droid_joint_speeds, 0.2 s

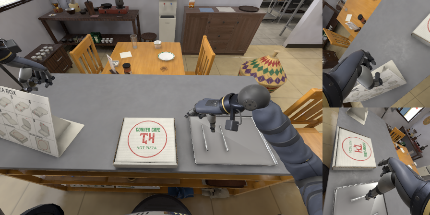R joints 29 41 -25 128 64 -87 -5, 428 -141 187, 0 0 -100, 53 85 0, 72, tips 15 -12 123, 15 106 123, 6 44 74, -10 40 66, -21 39 59. L joints 61 70 -38 84 79 -99 -5, 494 491 286, -37 8 -92, -90 21 38, 14, tips 18 -26 106, 17 -68 107, 6 -43 75, -10 -40 66, -22 -39 60. Torso joints 793. Base. Camera 127 3 640, 64 2 -77, 4 -100 0

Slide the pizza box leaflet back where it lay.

[-0.01, 0.01, 0.01, 0.01, 0.01, 0.01, -0.01, 0.25, 0.000, 0.000, 0.000, 0.000, 0.000, 0.000, 0.000, 0.000, 0.000, 0.000, 0.000, 0.000, 0.000, 0.000, 0.000, 0.06, -0.03, -0.01, -0.08, -0.06, -0.07, -0.06, 0.85, 0.000, 0.000, 0.000, 0.000, 0.000, 0.000, 0.000, 0.000, 0.000, 0.000, 0.000, 0.000, 0.000, 0.000, 0.000, 0.000, 0.000, 0.000, 0.00]
